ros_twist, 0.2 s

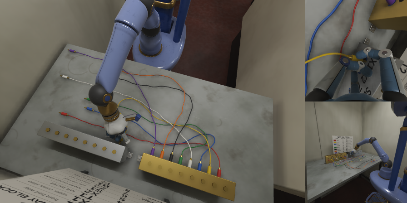R 679 71 48, 39 29 -87, 92 -12 38, 18, tips 0 28 102, 11 1 129, -13 1 129. Base. Camera 701 199 676, -34 -9 -94, -30 96 2

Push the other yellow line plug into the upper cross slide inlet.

twist: {linear: {x: -0.010, y: 0.002, z: -0.001}, angular: {x: 0.00, y: 0.00, z: 0.00}}
gripper: {position: 0.003}
thumb: {thumb_x: 0.000, thumb_y: 0.000, thumb_z: 0.000}
index: {index_x: 0.000, index_y: 0.000, index_z: 0.000}
middle: {middle_x: 0.000, middle_y: 0.000, middle_z: 0.000}
cmd_vel: {linear: {x: 0.000, y: 0.000}, angular: {z: 0.00}}
